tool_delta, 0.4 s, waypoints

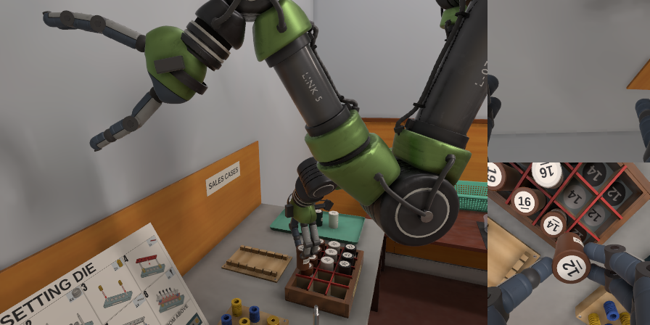R 130 465 761, 0 100 1, 33 1 -95, 27, tips 0 -22 145, 12 22 146, -12 23 146. L -199 4 407, -99 13 -3, 13 99 0, 126, tips 0 75 145, 12 -74 147, -12 -74 147. Base. Camera 604, -2 28 96, 100 6 0

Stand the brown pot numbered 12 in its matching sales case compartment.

R489512505499500500485t500514495i500488496m500487496 L500500500500500500500 B500500500
